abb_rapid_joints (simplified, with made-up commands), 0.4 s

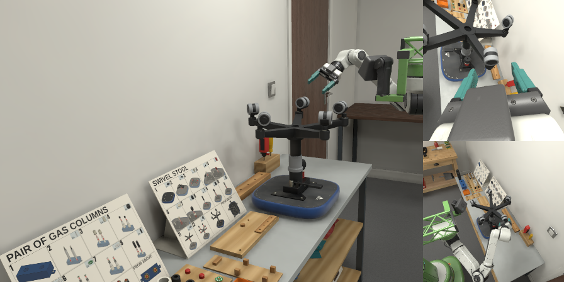R joints 76 78 -48 124 114 -74 -45, 782 -68 487, 43 73 -53, 85 -13 51, 78. Torso joints 403. Base. Camera 180 1740 729, 55 -80 -25, -83 -55 -6
MoveAbsJ [75.8,77.6,-47.8,123.7,113.7,-74.4,-45.1], v10, fine, tool0;
g_MoveTo 77.6;
Set_torso [402.7];
Set_base [0.0,0.0,0.0];

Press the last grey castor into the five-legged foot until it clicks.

Stop;
